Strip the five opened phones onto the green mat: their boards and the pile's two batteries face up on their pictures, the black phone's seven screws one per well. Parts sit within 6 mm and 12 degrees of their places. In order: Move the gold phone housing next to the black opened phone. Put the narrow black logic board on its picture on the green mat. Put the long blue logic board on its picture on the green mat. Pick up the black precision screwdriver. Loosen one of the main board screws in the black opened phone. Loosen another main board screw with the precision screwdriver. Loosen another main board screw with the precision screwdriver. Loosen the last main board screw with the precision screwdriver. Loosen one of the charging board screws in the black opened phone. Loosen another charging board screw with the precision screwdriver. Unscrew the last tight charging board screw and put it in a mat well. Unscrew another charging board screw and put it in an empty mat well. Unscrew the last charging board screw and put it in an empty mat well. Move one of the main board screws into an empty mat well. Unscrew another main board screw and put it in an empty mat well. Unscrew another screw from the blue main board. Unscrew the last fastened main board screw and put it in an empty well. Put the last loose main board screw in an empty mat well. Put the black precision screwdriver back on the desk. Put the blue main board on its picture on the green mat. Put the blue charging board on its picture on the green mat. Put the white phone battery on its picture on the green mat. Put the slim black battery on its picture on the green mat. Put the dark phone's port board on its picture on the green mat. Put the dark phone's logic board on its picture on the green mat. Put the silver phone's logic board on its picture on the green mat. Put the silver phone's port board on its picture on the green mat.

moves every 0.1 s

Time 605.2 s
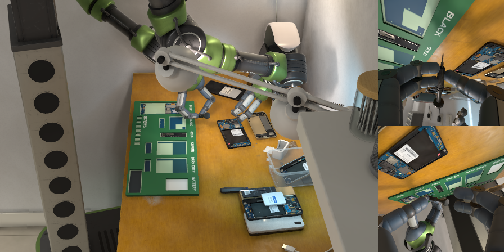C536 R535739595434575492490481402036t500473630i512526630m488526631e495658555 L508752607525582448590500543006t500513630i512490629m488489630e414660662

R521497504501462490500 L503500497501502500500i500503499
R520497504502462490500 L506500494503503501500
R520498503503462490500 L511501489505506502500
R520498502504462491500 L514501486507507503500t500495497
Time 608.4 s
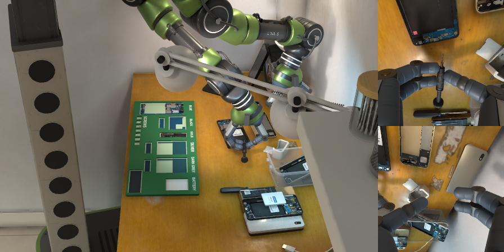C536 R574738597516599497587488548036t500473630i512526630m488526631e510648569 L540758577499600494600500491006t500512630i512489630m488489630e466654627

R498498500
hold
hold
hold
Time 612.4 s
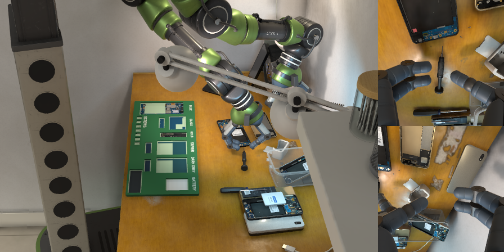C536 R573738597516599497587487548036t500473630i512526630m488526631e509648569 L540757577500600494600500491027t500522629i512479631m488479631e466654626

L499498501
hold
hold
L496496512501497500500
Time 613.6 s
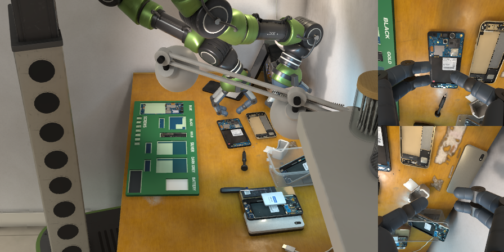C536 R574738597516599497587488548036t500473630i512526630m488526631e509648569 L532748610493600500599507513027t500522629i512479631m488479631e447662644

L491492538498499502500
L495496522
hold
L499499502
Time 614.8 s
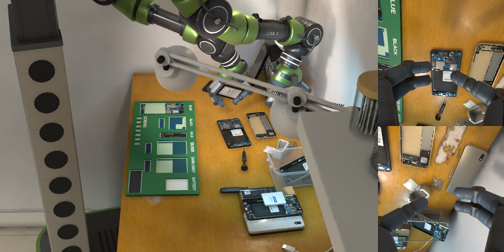C536 R573738597516599497587488548036t500473630i512526630m488526631e509648569 L530747618492600499599508513027t500522629i512479631m488479631e442663648

hold
Lt500507506i500494506m500494505
Lt500523516i500478515m500478515
Lt500541516i500460516m500460516
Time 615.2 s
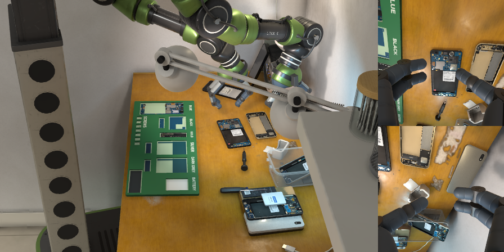C536 R573738597516599497587488548036t500473630i512526630m488526631e509648569 L530747618492600498599508513056t500538642i512464642m488464643e442663648

Lt500540509i500456508m500456508
hold
Lt500515498i500486498m500485498
Lm500495499
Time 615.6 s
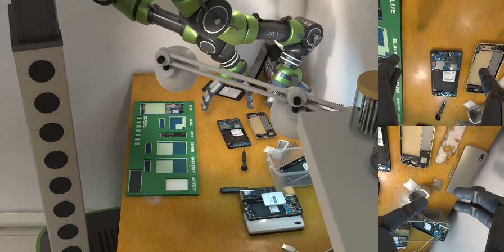C536 R573738597516599497587488548036t500473630i512526630m488526631e509648569 L530747618492600498599508513126t500573646i512427647m488427646e442663648

hold
Lt500496500i500504500m500505500
Lt500488500i500512500m500513500
L500500499500499500500t500488500i500512500m500512500
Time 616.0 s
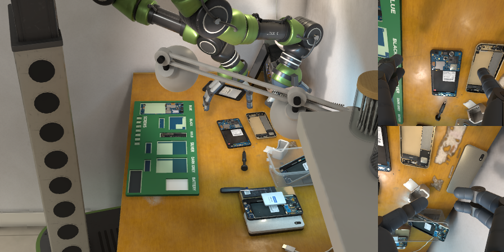C536 R573738597516599497587488548036t500473630i512526630m488526631e509648569 L530747618492600498599508513114t500567646i512435647m488436647e442663648

L500501498t500489500i500511500m500511500
L500501497500499499500t500489500i500511500m500512500
L500501497t500489500i500511500m500512500
L500501497500499498500t500489500i500511500m500511500
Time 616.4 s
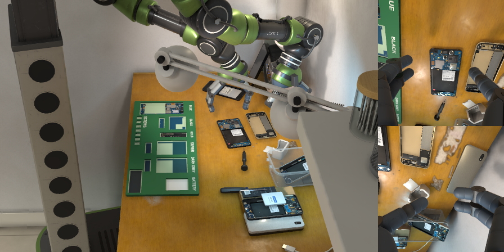C536 R574738597516599497587488548036t500473630i512526630m488526631e509648569 L531747617493600498599507514087t500553646i512449647m488450647e442663648

L501501497t500489500i500511500m500512500
L501501497t500489500i500512500m500512500
L501501497501499499500t500489500i500512500m500512500
L500501497t500489500i500512500m500512500
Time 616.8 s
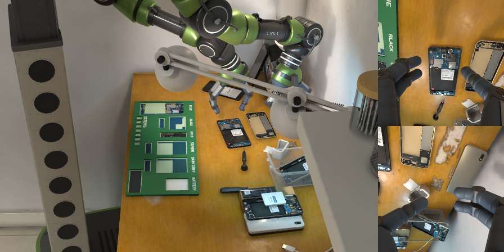C536 R573738597516599497587488548036t500473630i512526630m488526631e509648569 L531748616494600499599506515060t500540646i512463647m488464647e443663647

L500502497501499498500t500488500i500511500m500510500
L500502497500499498500t500495500i500505500m500505500
L500502497t500495500i500504500m500504500
L500501497500499499500t500496499i500503499m500504499
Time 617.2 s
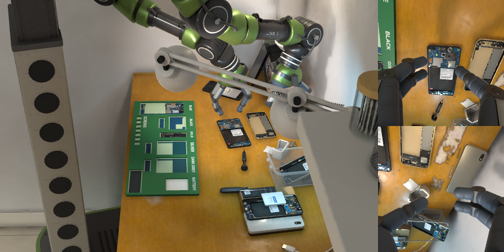C536 R573738597516599497587487548036t500473630i512526630m488526631e509648569 L532749615496600499599504516043t500531646i512470647m488471647e443663647

L500501497500499499500t500497500i500502500m500501500
L500501497t500499500i500501500
L500501497500499498500
L500501497
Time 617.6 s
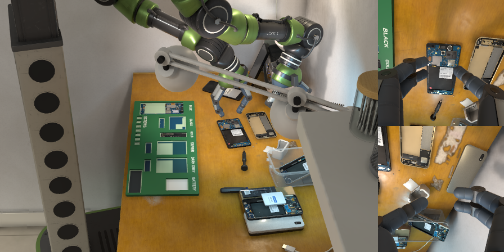C536 R574738597516599497587488548036t500473630i512526630m488526631e509648569 L532749614497600499598503517040t500529646i512472647m488472647e443663647

L500501497
L500501497501499499500
L500501497
L500501497501499499500
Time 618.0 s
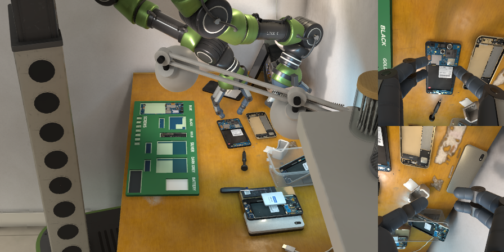C536 R573738597516599497587488548036t500473630i512526630m488526631e509648569 L532750613498600500598502518040t500529646i512472647m488472647e444662646

L500501498
L500501498500499499500
L500500499
L500500499500500499500
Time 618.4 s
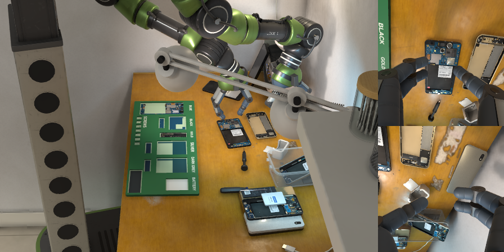C536 R574738597516599497587488548036t500473630i512526630m488526631e509648569 L533750613499600500598501519040t500529646i512472647m488472647e444662646

hold
hold
L499499500
hold
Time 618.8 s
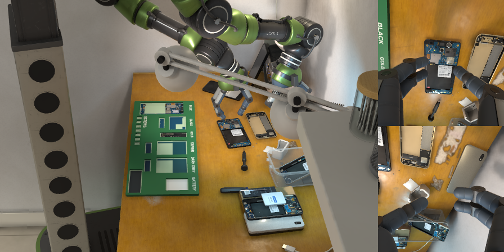C536 R574738597516599497587488548036t500473630i512526630m488526631e509648569 L533750613500600500598500519040t500529646i512472647m488472647e444662646

L499503500
L499510501
L499516501499500500500
L499519501
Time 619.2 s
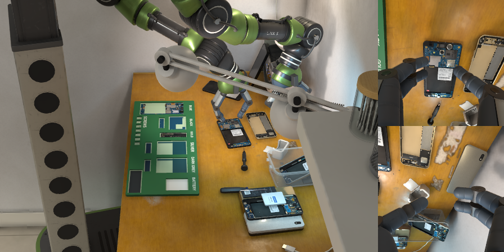C536 R573738597516599497587487548036t500473630i512526630m488526631e509648569 L533754613500600500598500519040t500529646i512472647m488472647e445662646

L499517500
L499513500
L499509500
L500507500
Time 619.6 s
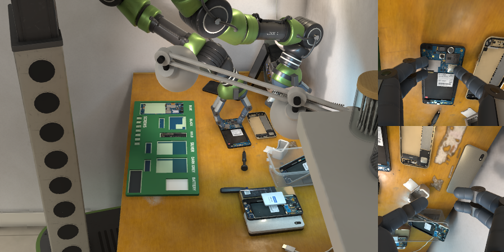C536 R574738597516599497587487548036t500473630i512526630m488526631e509648569 L533759613499600499598501519040t500529646i512472647m488472647e447662644

L499505500
hold
hold
hold
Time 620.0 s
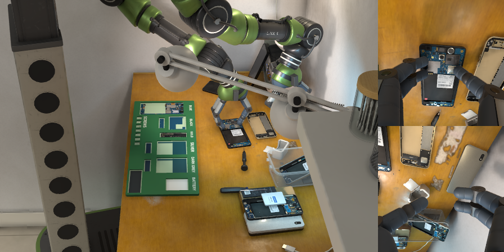C536 R573738597516599497587488548036t500473630i512526630m488526631e509648569 L533759613500600499598501519040t500529646i512472647m488472647e448662644

hold
hold
L499501500
hold
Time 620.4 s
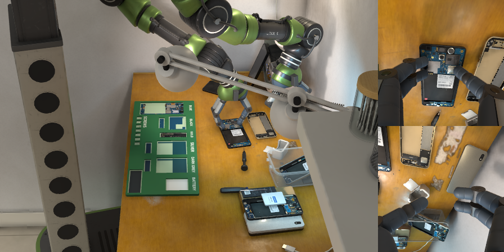C536 R573738597516599497587488548036t500473630i512526630m488526631e509648569 L533759613500600499598501519040t500529646i512472647m488472647e448662644

hold
Lt500495500i500504500m500504500
Li500505500m500505500
Lt500495500i500505500
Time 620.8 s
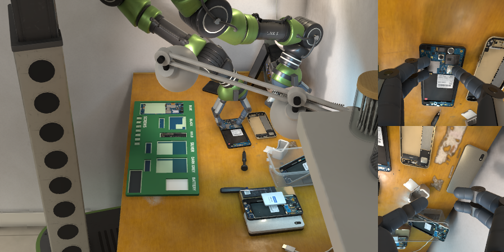C536 R573738597516599497587487548036t500473630i512526630m488526631e509648569 L533759613500600499598500519033t500526646i512475647m488475646e448662644

Lt500498500i500501500m500501500
Lt500495498i500504499m500503499
Lt500492497i500506498m500505498
Lt500491497i500507498m500506498
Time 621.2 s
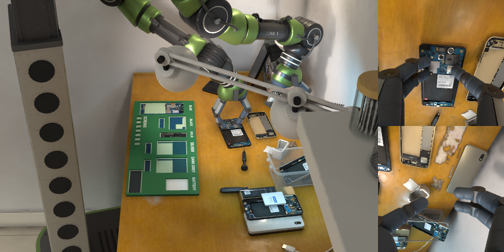C536 R573738597516599497587487548036t500473630i512526630m488526631e509648569 L533760613500600499598501519033t500525645i512475647m488476646e448662644

hold
Lm500506499
hold
hold
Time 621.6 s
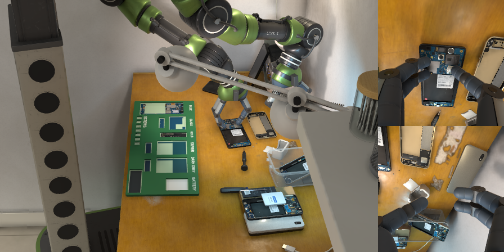C536 R573738597516599497587487548036t500473630i512526630m488526631e509648569 L533760613500600499598501519033t500525645i512475647m488475646e448662644

L499498501
L499496501
L499493500
L499491500
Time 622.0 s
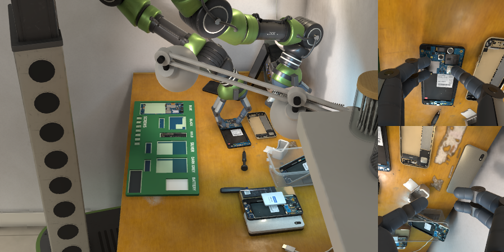C536 R574738597516599497587488548036t500473630i512526630m488526631e509648569 L533758613499600499598501519033t500525645i512475647m488475646e448662644

L499486500
L500482500
L500485499
L499491500
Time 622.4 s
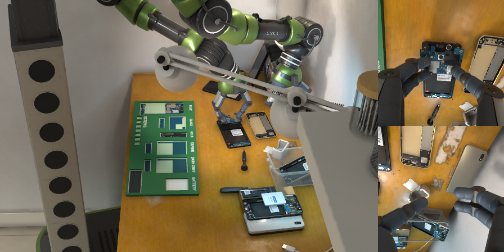C536 R573738597516599497587488548036t500473630i512526630m488526631e509648569 L533754613500600499598500519033t500525645i512475647m488475646e445662646

hold
hold
hold
R498500500501500500500 L497500500500492500500
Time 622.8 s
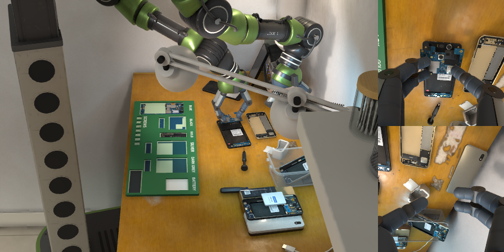C536 R574738597516599497587488548036t500473630i512526630m488526631e509648569 L533753613500600499598501519033t500525645i512475647m488475646e445662646

R497500500 L494499500500484500500
R495501499502500501500 L490499500500473500500
R494501499502500501500 L488499501500466500500
R494502499502501501500 L486499501500461500500
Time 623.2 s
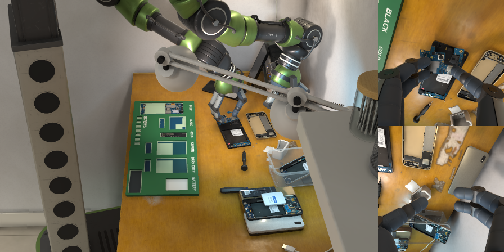C536 R572739597515599499587487547036t500473630i512526630m488526631e508649568 L530753613500600499587501548033t500525645i512475647m488475646e446662645

R494502499502501501500 L486499501500460500500
R494502499502501501500 L486499501500460500500
R493502499503500501500 L486500501501460500500
R493502499503500501500 L486499501501460500500
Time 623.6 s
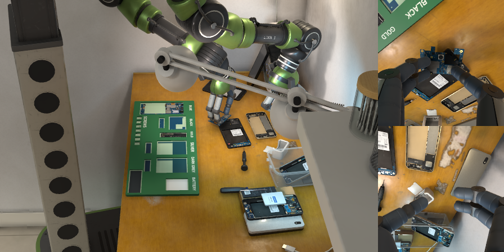C536 R570740597514599502588487546036t500473630i512526630m488526631e507650567 L525753614501600499556501583033t500525645i512475647m488475646e448662642

R493502499 L486499501501460500500
R494502499502501501500 L486499501500459500500
R493502499502501501500 L486499501500459500500
R493502499502501502500 L486500501500460500500
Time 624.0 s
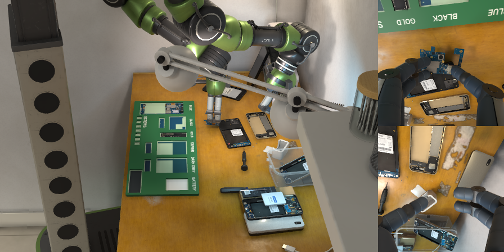C536 R568741597512599504588487545036t500473630i512526630m488526631e505651566 L521753614502600499511500599033t500525645i512475647m488475646e452661640

R493502499502500501500 L486499501500460500500
R494502499503500501500 L486500502500460501500
R494502500 L486499501500460501500
R494502500503501501500 L486499501500460501500
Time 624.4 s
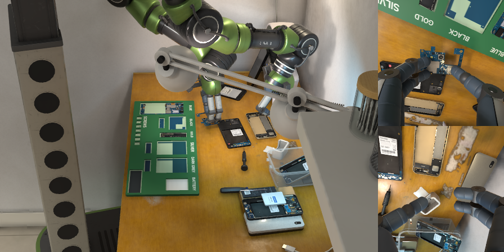C536 R567741597511599507588487545036t500473630i512526630m488526631e504652565 L516753614501600500464500593033t500525645i512475647m488475646e455660639

R493502500502501501500 L486499501500460500500
R493502499502501501500 L486499502500460500500
R493502499502500501500 L486499502500460500500
R493502499502500501500 L485499502500460501500
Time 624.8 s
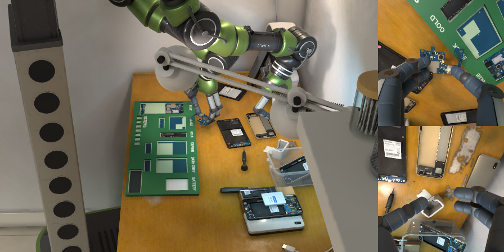C536 R565743597510599509589487544036t500473630i512526630m488526631e502653564 L512753615501600501426500567033t500525645i512475647m488475646e455660639

R494502500503501501500 L485499502500459501500
R494502500503501501500 L486499501500460500500
R494502499 L486499501501460500500
R493502499502500501500 L486500501500460500500
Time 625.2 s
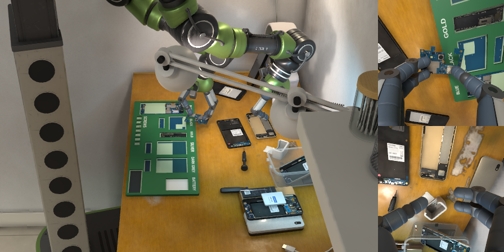C536 R563743596509599512589487543036t500473630i512526630m488526631e501654562 L507753615500600502403500525033t500525645i512475647m488475646e453661642

R493502499502500501500 L486500501500459500500
R493502499503500502500 L486499502500459500500
R494502499 L486499502500460501500
R494502499502501501500 L486499502500460501500
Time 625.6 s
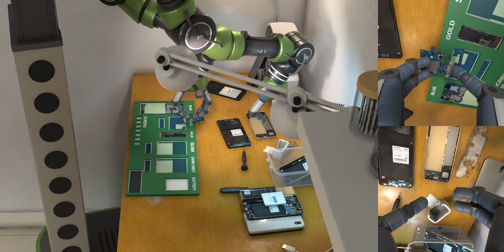C536 R561744596507599515590487542036t500473630i512526630m488526631e500655561 L502753616499600502402500478033t500525645i512475647m488475646e447662646

R494502499502501501500 L486500501500460500500
R493502499503501501500 L485500501500460500500
R493502499 L485499501500460500500
R493502499502500501500 L486499502500460500500
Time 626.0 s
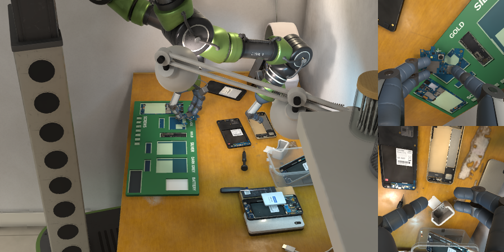C536 R559745596506598518590487541036t500473630i512526630m488526631e499655560 L498753616498600502423499436033t500525645i512475647m488475646e438663650

R494502500502500501500 L486499501500460500500
R494502500503501501500 L486499501500460500500
R494502499 L486499501499460500500
R494502499503501501500 L486499501499460499500
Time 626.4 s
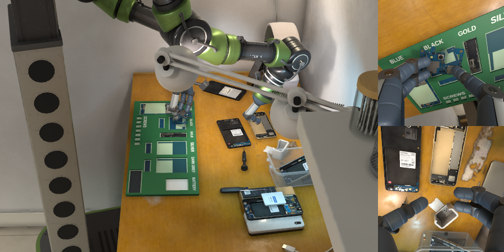C536 R557746596505598520591487540036t500473630i512526630m488526631e497656559 L493752616497600500461499408033t500525645i512475647m488475646e427663653

R494502499 L486500501500461499500
R494502499502500501500 L488500501500467499500
L490500501500475500500
L494499501500485500500
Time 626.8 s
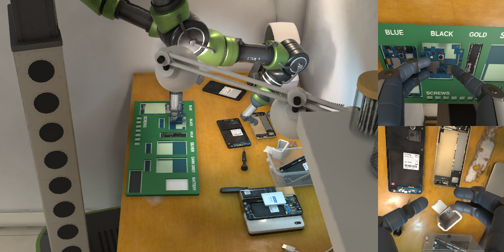C536 R555747596504597522591487540036t500473630i512526630m488526631e496657559 L490752617497600499498499400033t500525645i512475647m488475646e417661656

R499500500
hold
hold
hold
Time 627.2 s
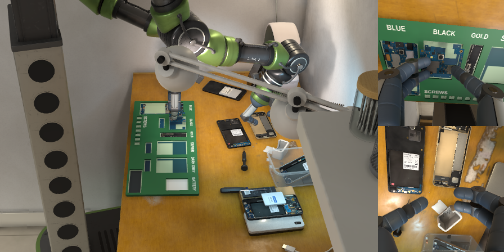C536 R555747596504597522591487540036t500473630i512526630m488526631e496657559 L489752617497600499501499400033t500525645i512475647m488475646e415661657

L499505499500501499500
L499510499
L499514499499501499500
L500514499
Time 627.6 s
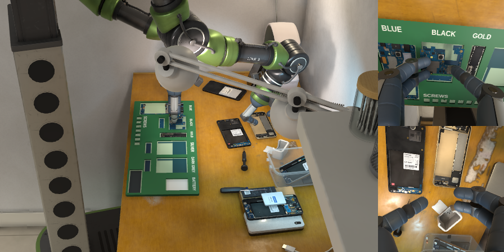C536 R555747596504597522591487540036t500473630i512526630m488526631e496657559 L489756617498600499500499400033t500525645i512475647m488475646e416661656

L500511499
L500508499500500499500
L499505499
L499504499
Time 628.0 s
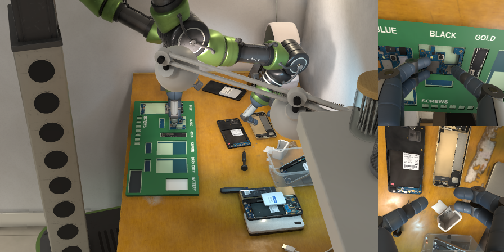C536 R555747596504597522591487540036t500473630i512526630m488526631e496657559 L489759616499600499500499400033t500525645i512475647m488475646e418661656

hold
hold
hold
L499500500
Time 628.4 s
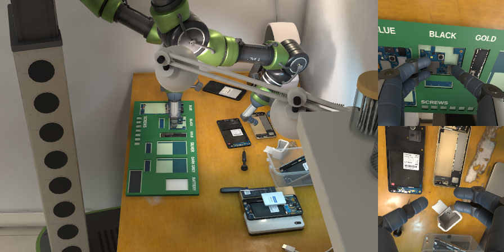C536 R555747596504597522591487540036t500473630i512526630m488526631e496657559 L490759616499600499500499400033t500525645i512475647m488475646e418661656

Lt500494499i500505499m500504499
Lt500499500i500501500m500501500
Lt500503500i500498500m500498500
Lt500504500i500497500m500497500
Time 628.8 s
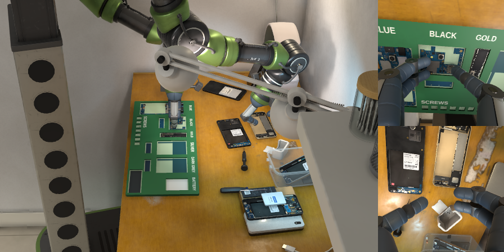C536 R555747596504597522591487540036t500473630i512526630m488526631e496657559 L489759616499600499500499400035t500526645i512474647m488475646e418661656

hold
L500499500i500499500
L500496500
L500491500
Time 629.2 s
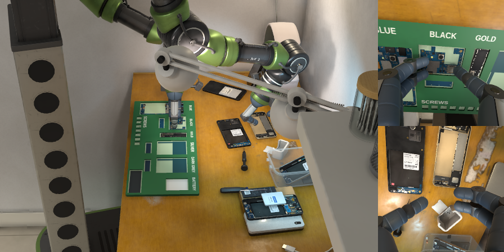C536 R555747596504597522591487540036t500473630i512526630m488526631e496657559 L490759616499600499500499400039t500529645i512473647m488472647e418661656

L499483500
L499477500
L499480500
L499488500
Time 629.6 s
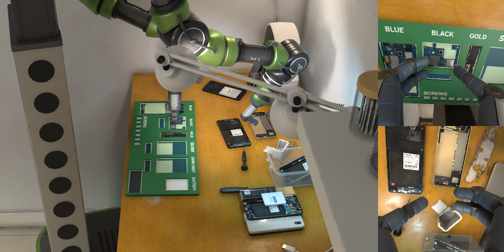C536 R555747596504597522591487540036t500473630i512526630m488526631e496657559 L490752616499600499500499400039t500529645i512473647m488472647e415661657

hold
hold
hold
hold
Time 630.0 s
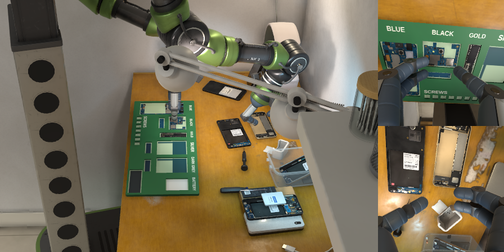C536 R555747596504597522591487540036t500473630i512526630m488526631e496657559 L490752616499600499500499400039t500529645i512473647m488472647e415661657

hold
R494501498498500501500t500508500i500492500m500491500 L499496508500493501500
R489503496496499502500t500512500i500488500m500488500 L498492517501485501500
R482507494493497503500t500501500i500499500m500499500 L497488528501474503500
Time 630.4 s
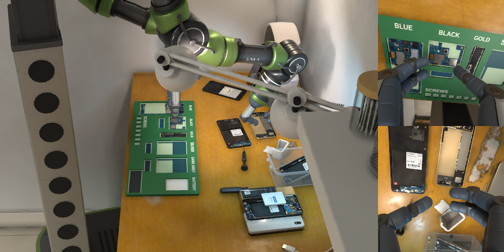C536 R553748595502598520591490540020t500481630i512518631m488518631e496657559 L490750620498600499510499401039t500529645i512473647m488472647e413660657

R478509493491496504500t500504498i500497499m500497499 L496485535501468503500
R475510493489496504500t500501500i500499500m500499500 L496483540501463504500
R475510493489496504500t500504499i500496499m500496499 L496482542501462504500
R475510492489496504500t500505499i500496499m500496499 L497482542500462504500
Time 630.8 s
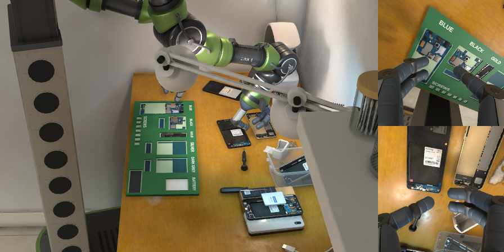C536 R545751593497600508589499545017t500482629i512517630m488517630e494657560 L488744633494600497550501414039t500529645i512473647m488472647e404658653

R475510492489496504500t500502500i500497500m500497500 L497483541500463504500
R479508493491497504500i500499500m500499500 L497486534500469503500
R484506495493498503500t500502499i500498499m500498499 L497489526500477502500
R491503497t500500501i500500501m500499500 L498493515500487501500
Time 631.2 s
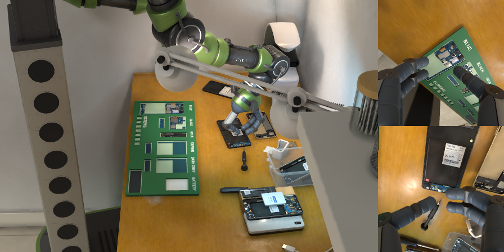C536 R539754590493600497587508548012t500485628i512515629m488514630e494657562 L488740644492599493577502436039t500529645i512473647m488472647e399656645

Rt500502500i500499500m500498500
R498500499499500500500t500504498i500497499m500497499
R499500500t500500501i500499501m500500501
Ri500500501
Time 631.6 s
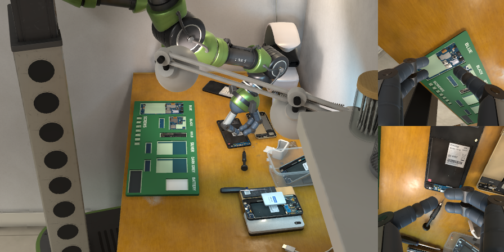C536 R538755590493600496587509548009t500487629i512513630m488513630e494657562 L488739645491599493579503438039t500529645i512473647m488472647e398656644

hold
hold
R500506499
R500513499
